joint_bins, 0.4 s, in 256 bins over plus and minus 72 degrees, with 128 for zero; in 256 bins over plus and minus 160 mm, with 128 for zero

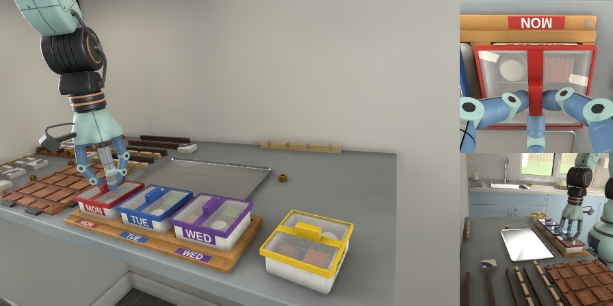R joints -34 13 135 -10 26 -32, 266 186 920, 1 0 -100, 26 97 0, 10, tips 0 -14 145, 11 6 145, -11 6 144. Torso joints 280. Base. Camera 63 -368 1146, 66 67 -34, 68 -73 -11

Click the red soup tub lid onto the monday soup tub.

128 125 128 129 131 127 17 128 120 131 136 135 132 121 131 131 128 128 128 128
